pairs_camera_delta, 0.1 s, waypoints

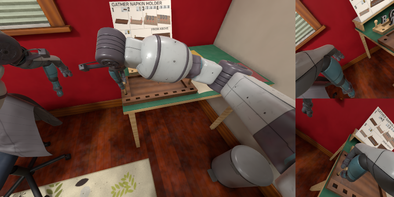R -134 -76 547, 8 65 76, -24 -72 65, 10, tips 22 38 153, 30 64 154, 6 74 155. L -397 -77 504, 0 67 75, 23 73 -65, 119, tips 22 14 152, 30 -130 154, 6 -130 154. Base. Camera 460, 0 -67 -75

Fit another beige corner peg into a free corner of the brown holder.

R: position x=+1 y=+1 z=+1 rotation rx=-0.2 ry=-0.8 rz=+0.7 grip=-10 thumb thumb_x=+0 thumb_y=+9 thumb_z=-2 index index_x=+0 index_y=-2 index_z=-1 middle middle_x=+0 middle_y=-7 middle_z=-3 | L: position x=+0 y=+0 z=+0 | base forward=+0 left=+0 turn_left=+0.0
